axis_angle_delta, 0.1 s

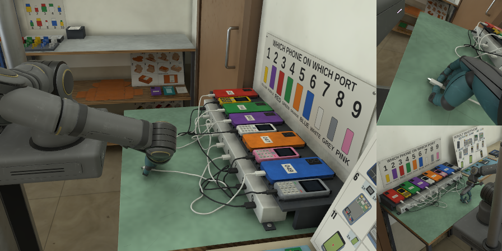R 296 -85 3, -35 14 -93, 42 91 -2, 2, tips 15 29 91, 15 50 92, 5 36 62. Base. Camera 297 -776 502, 14 88 -46, 99 -15 1

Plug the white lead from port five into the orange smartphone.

position: 0.1 0.1 -0.1; gripper: 0.2; thumb: 0.0 0.0 -0.1; index: 0.0 0.0 0.1; middle: 0.0 0.0 0.0
base: 0.0 0.0 0.0
